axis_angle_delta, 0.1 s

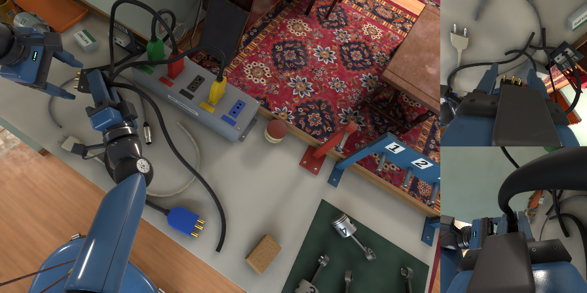R 559 194 1022, 47 87 13, 43 -9 -90, 22. L 525 253 1008, 41 -9 -91, 83 45 33, 64. Camera 392 -179 1485, 40 15 -90, 58 -80 13

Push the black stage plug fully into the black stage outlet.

right position: 0.0 -0.4 0.2; rotation: -0.97 -0.02 -0.26 1.8; gripper: 0.8
left position: 0.0 0.0 0.0
